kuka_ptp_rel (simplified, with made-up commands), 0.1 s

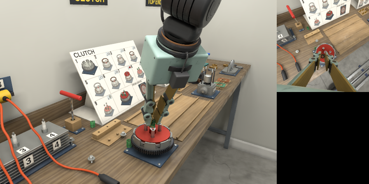R joints 3 34 126 -95 13 -52, 744 -121 959, 33 -25 -91, -63 -78 -1, 17. Torso joints 156. Camera 481 374 1250, 50 -79 -36, -84 -54 2

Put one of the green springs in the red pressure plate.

PTP_REL {A1 0.08, A2 0.25, A3 0.03, A4 -1.18, A5 0.01, A6 1.14}
GRIP(9.4)
